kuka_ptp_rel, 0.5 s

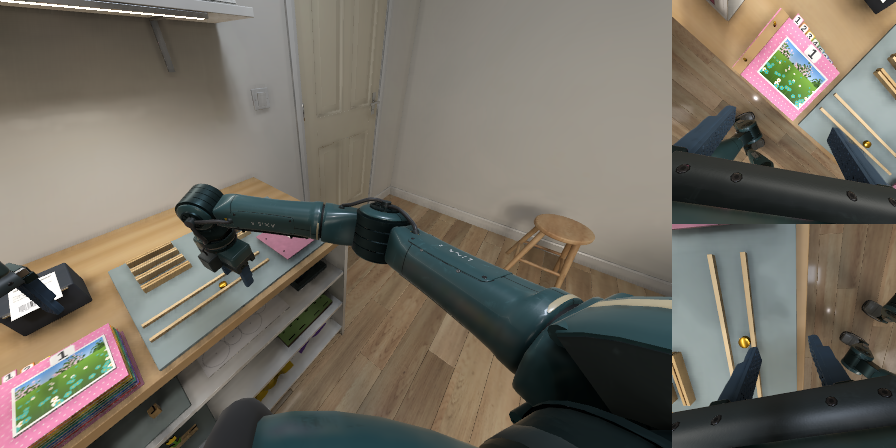R joints 77 -3 -78 66 -115 94 -65, 515 69 99, 13 -2 -99, -74 -66 -8, 56. L joints 135 69 -125 124 -82 91 110, 375 325 219, 9 14 -99, 87 -50 1, 108. Torso joints 370. Base. Camera 111 -30 511, 75 -27 -61, -34 -94 0

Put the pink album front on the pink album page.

R: PTP_REL {A1 -1.47, A2 8.01, A3 1.12, A4 14.03, A5 -14.19, A6 2.85, A7 38.12}
R: GRIP(55.9)
